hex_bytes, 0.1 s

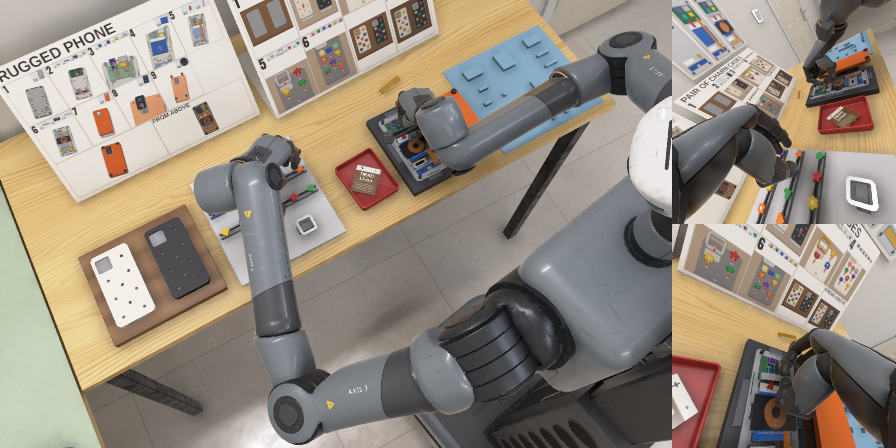R 113 1110 667, -2 100 1, -15 -2 99, 0, tips 17 36 107, 24 52 109, 6 44 68, -13 41 60. L -127 1043 533, 12 98 14, -38 17 -91, 21, tips 17 -28 123, 25 -66 125, 6 -65 125, -14 -66 121. Base. Camera 1147, -3 93 38, 100 3 0

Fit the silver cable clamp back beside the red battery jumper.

7FD80981F7F6809838FF6800800800800800800800800800800800800800800800800800800C89800800800800800800800800800800800800800800800
